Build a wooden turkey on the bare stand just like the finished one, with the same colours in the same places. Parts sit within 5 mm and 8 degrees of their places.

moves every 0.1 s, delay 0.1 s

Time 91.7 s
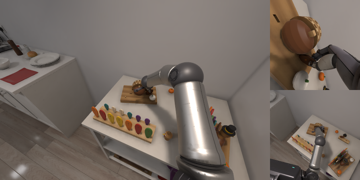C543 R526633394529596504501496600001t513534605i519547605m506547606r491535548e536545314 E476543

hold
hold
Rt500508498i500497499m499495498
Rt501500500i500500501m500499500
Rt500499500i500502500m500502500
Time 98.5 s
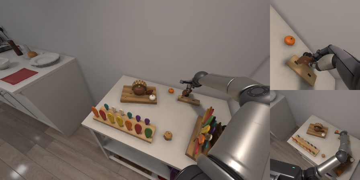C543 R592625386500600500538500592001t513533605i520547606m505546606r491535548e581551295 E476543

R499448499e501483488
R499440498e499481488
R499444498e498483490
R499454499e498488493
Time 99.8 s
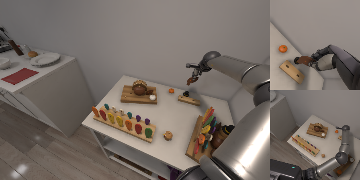C543 R592598386500600500538500592001t513533605i520547606m505546606r491535548e580543290 E476543

B510508555
B512509564
B513509569
B513509568
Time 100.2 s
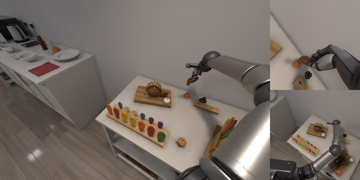C543 R592598386500600500538500592001t513533605i520547606m505546606r491535548e581543290 E476543

B511508562
B509506551
B506504536
B504502519
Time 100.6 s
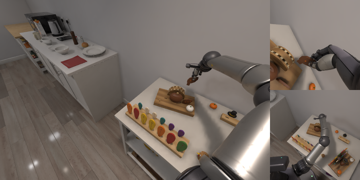C543 R592599386500600499538501592001t513533605i520547606m505546606r491535548e580543291 E476543

B503500511
B505497517
B509494533
B514491550
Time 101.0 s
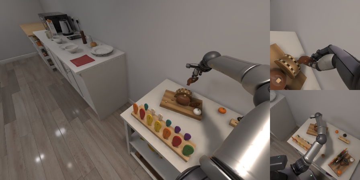C543 R592598386500600500538500592001t513533605i520547606m505546606r491535548e581543291 E476543

B518489562
B520488568
B520488569
B519489565
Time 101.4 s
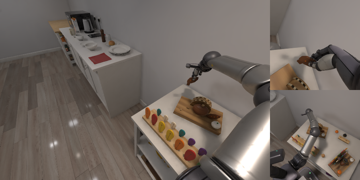C543 R592599386500600500538500592001t513533605i520547606m505546606r491535548e581543290 E476543

B516490556
B512493543
B507496527
hold
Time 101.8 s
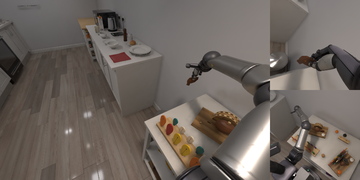C543 R592599386500600499538501592001t513533605i520547606m505546606r491535548e581542289 E476543

hold
hold
hold
hold
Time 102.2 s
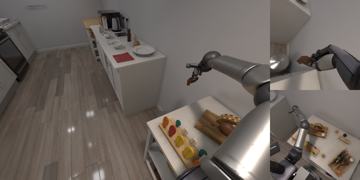C543 R592598386500600500538500592001t513533605i520547606m505546606r491535548e581543290 E476543

hold
hold
hold
E496500
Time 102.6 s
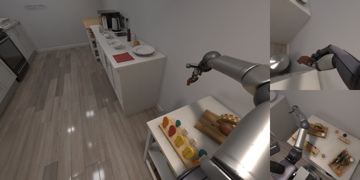C543 R592599386500600500538500592001t513533605i520547606m505546606r491535548e581543290 E476543

E478501
E448502
E413504
E384505
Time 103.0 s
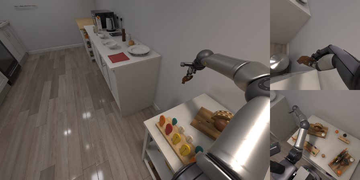C543 R580598393500600500531500595001t513533605i520547606m505546606r491535548e576543296 E471543

E367506
E364506
E378505
E405504
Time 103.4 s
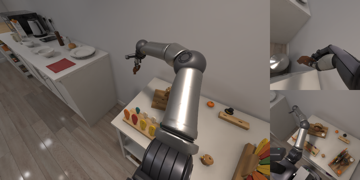C545 R489598412500600500480500598001t513533605i520547606m505546606r491535548e534542326 E442544

E442502
hold
hold
hold
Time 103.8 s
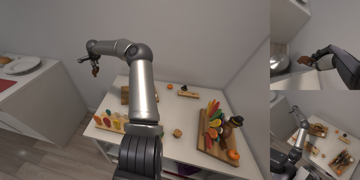C545 R431598399500600500450500587001t513533605i520547606m505546606r491535548e501542332 E423545

hold
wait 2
R505501498500505500500
R509503496500511500500
R513504495500517500500e494480488
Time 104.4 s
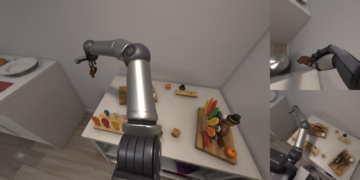C545 R430598398500600500449500586001t513533605i520547606m505546606r491535548e500542332 E422545

R515505494501521500500e485472482
R517505494501523500500e478471479
R516505494500524500500e479478481
R516504494500524500500t502516494i498491496r500501499e481485485
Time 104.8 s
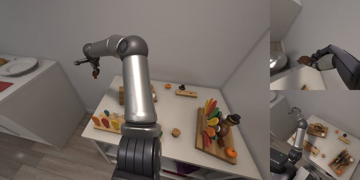C545 R435600397500600500471500596001t513533605i520547606m505546606r491535548e496533327 E422545

R515504495500524500500e482489488
R514504495500523500500
R513504494500523500500
R513504494500523499500
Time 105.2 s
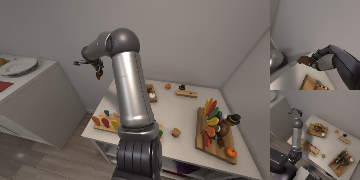C545 R440602395500600500500500600001t513533605i520546605m505546606r491536547e490528322 E422545

R513503495500524499500
R513503495500524499500
R512503495501524500500
R512503495501523500500
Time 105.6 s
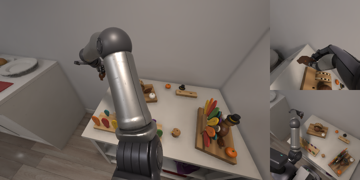C545 R445603394500600500529500596001t513533605i520546605m505546606r491536547e485528319 E422545

R512503495500523500500e485504497
R512502496500523500500
R512503496500524500500
R512503496500524499500
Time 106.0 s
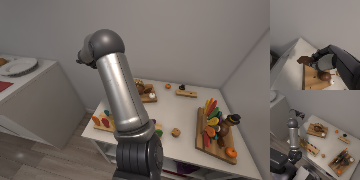C545 R449605393500600500554500584001t513533605i520546605m505546606r491536547e480529318 E422545

R511503495500524499500
R511503495500523500500
R511503495500523500500
R512503496500523500500
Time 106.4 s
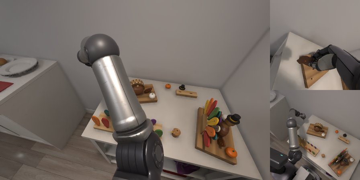C545 R453606391501600500576499565001t513533605i520546605m505546606r491536547e476531319 E422545

R512503496500524499500
R511503496500524500500
R511503495500523500500
R511503495500523500500
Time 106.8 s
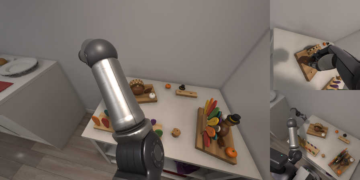C545 R457607390501600500592499540001t513533605i520546605m505546606r491536547e474535321 E422545

R511503495500523499500
R511503496500524499500e503517512
R511503496500524500500e506516513
R512503496500524500500
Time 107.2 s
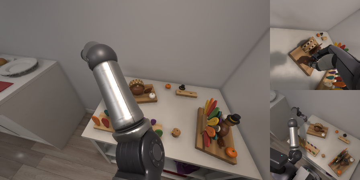C545 R461609389501600500599499513001t513533605i520546605m505546606r491536547e474540324 E422545

R512503495500523500500
R512503495500523500500
R511503495500523500500
R512503496500524500500e508517511
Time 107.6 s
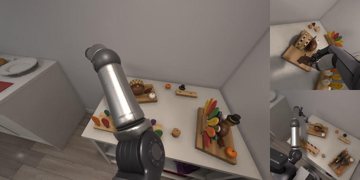C545 R465610388501600499599499484001t513533605i520546605m505546606r491536547e476545328 E422545

R512504496500523499500e511518512
R512504496500524499500
R512504495500523500500
R512504495500524500500e513515509
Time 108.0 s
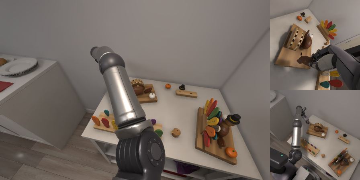C545 R469612387501600499590498456001t513533605i520546605m505546606r491536547e479550332 E422545

R512504494500523500500e514513509
R513504495500524500500
R513504495500523500500
R513505495500523500500e517511508
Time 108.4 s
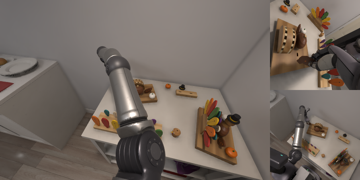C545 R473613386501600499573498432001t513533605i520546605m505546606r491536547e483554335 E422545

R513506494499523500500
R514507495500524500500
R514507495500524500500e522509506
R514508494500524500500
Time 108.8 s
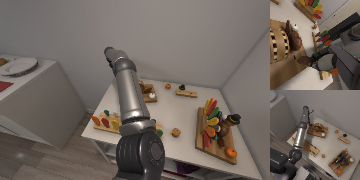C545 R477616384501600498554498416001t513533605i520546605m505546606r491536547e489558337 E422545

R514509494500523500500
R513511494500522500500
R511513495500520500500
R507517496500515500500
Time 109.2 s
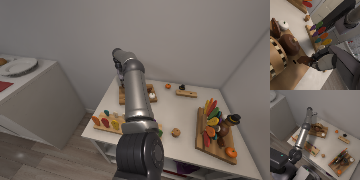C545 R482619383500600498525498403001t513533605i520546605m505546606r491536547e498560338 E422545

R503519497500509500500
R501514498
hold
hold
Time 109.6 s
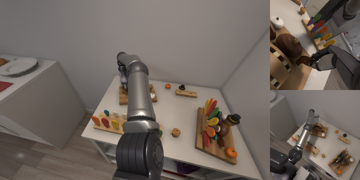C545 R484626382500600498511498401001t513533605i520546605m505546606r491536547e501563339 E422545

R500499498500500500500
hold
hold
R498501499499499501500
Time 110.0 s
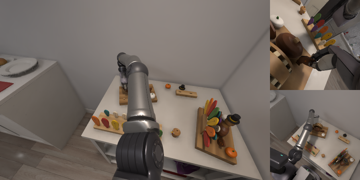C545 R484626382500600498511498401001t513533605i520546605m505546606r491536547e501563339 E422545

R497502500498499503500
R498503500
Re501508501
R500501499
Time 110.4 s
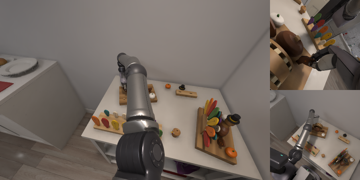C545 R483627383497600496512496401001t513533605i520546605m505546606r491536547e499565339 E422545

R500501498
R500503498
R500505498
R500507498
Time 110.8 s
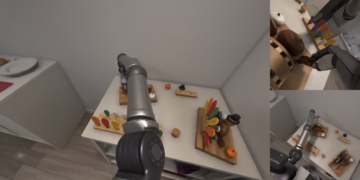C545 R483628383497600496512496401001t513533605i520546605m505546606r491536547e500567340 E422545

R500509498
R500510498
R500510498i498492497m499491495e501510501
Re501506500
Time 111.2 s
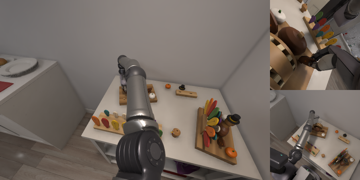C545 R483631383497600496512496401001t513533605i520546605m505546606r491536547e499569340 E422545

hold
hold
R500500498
hold
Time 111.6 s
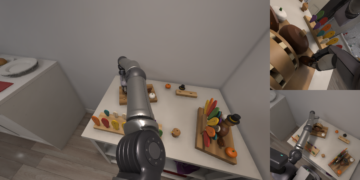C545 R483633383497600496512496401001t513533605i519547605m505546605r491536547e499570340 E422545

hold
Rt502512496i499494498m500494497
Rt501504499i500498499m500498499
Rt500499500i500501500m500501500
Rt500498500i500502500m500502500
Rt500497500i500503500m500503500
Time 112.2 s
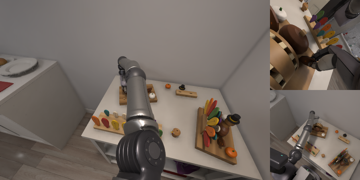C545 R483633383497600496512496401003t513531605i520547605m505547606r491536547e499570340 E422545

Rt500496500i500504500m500504500
Rt500493500i500507500m500507500r500499504
Ri500505500r500498505
Rr500498506
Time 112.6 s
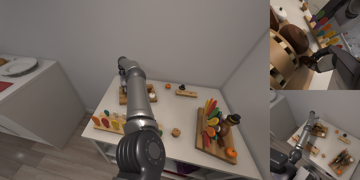C545 R483633383497600496512496401015t513526605i519553605m505553606r491536549e499570340 E422545

Rt500499500r500499504
Rr500500503
Rr500500502
R500497498
R500487499
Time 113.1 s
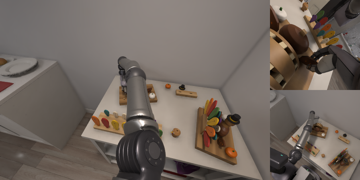C545 R483633383497600496512496401019t513523605i520555605m505555606r491534554e499570340 E422545

R500476498
R497473493501501499500
R493477486501502498500e516478498
R490481482501503497500e511474497
